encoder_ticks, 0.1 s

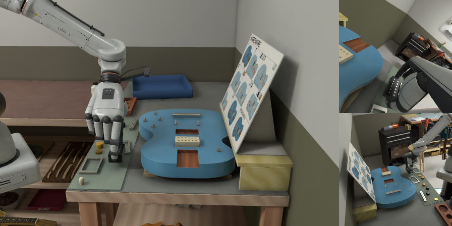R joints 25 1 123 -63 81 96, 375 -295 57, 0 0 -100, -56 -83 0, 43, tips 21 22 176, 21 111 178, 9 62 91, -14 59 81, -31 59 74. Torso joints 429. Base. Camera -5 -1145 512, 52 78 -35, 83 -56 0
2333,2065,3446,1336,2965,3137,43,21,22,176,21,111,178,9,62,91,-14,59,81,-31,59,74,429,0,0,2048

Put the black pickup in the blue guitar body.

2334,1994,3447,1332,2925,2992,28,22,38,175,22,95,176,9,64,89,-15,61,79,-31,59,72,430,0,0,2048
